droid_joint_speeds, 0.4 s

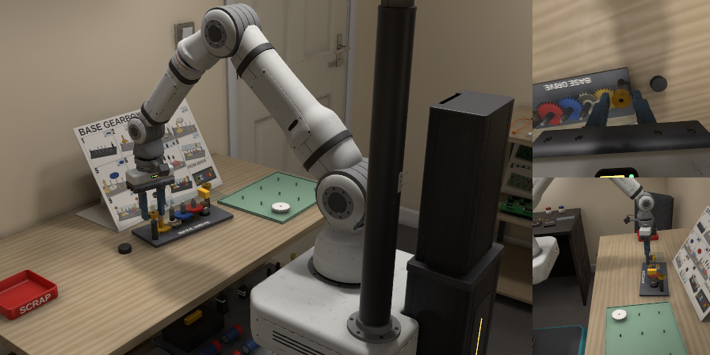R joints -1 41 97 0 41 -165, 626 9 850, 0 0 -100, 24 97 0, 35. Torso joints 480. Base. Camera -466 941 1511, 57 -73 -37, -79 -61 0

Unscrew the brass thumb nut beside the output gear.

[0.00, 0.00, 0.00, 0.00, 0.00, 1.26, 0.68, 0.000, 0.000, 0.000, 0.000]
